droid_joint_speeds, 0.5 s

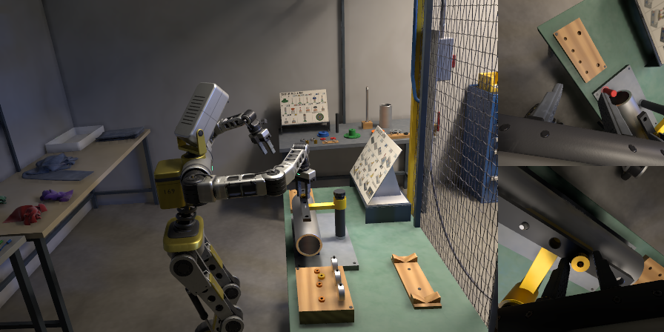R joints 91 12 -85 75 -90 95 -157, 494 -18 1002, 1 0 -100, -64 77 0, 37. L joints 107 84 -83 125 -90 91 -101, 392 340 1099, 41 0 -91, 55 -80 25, 56. Torso joints 422. Base. Camera 202 -1639 1775, 4 94 -35, 99 -8 -10

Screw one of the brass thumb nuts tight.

[0.00, 0.00, 0.00, 0.00, 0.00, 0.00, 0.15, 0.88, 0.00, 0.00, 0.00, 0.00, 0.00, 0.00, 0.00, 0.49, 0.000, 0.000, 0.000, 0.000]
